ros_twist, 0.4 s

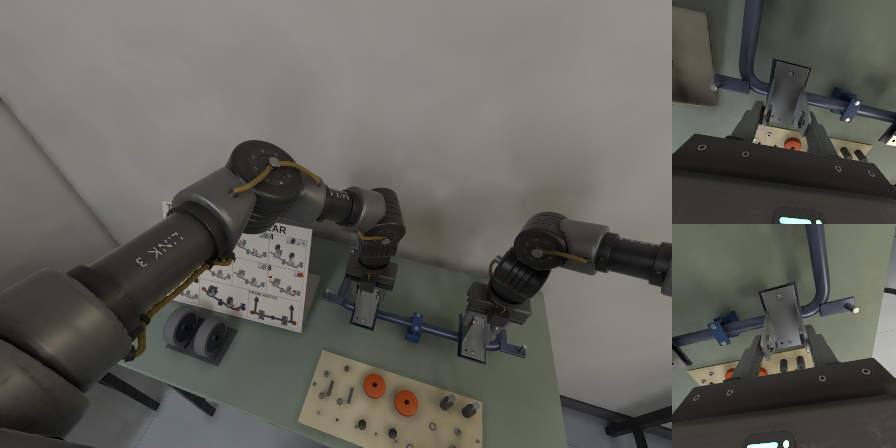R 498 -273 138, 0 0 -100, -17 -99 0, 56. L 539 -7 136, 1 0 -100, -16 -99 0, 56. Base. Camera 130 11 816, 68 11 -73, 15 -99 0

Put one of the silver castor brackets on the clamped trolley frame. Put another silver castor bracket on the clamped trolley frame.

right_twist: {linear: {x: -0.001, y: -0.001, z: -0.012}, angular: {x: 0.00, y: 0.00, z: 0.00}}
right_gripper: {position: 0.046}
left_twist: {linear: {x: 0.001, y: -0.001, z: -0.011}, angular: {x: 0.00, y: 0.00, z: 0.00}}
left_gripper: {position: 0.046}
cmd_vel: {linear: {x: 0.000, y: 0.000}, angular: {z: 0.000}}
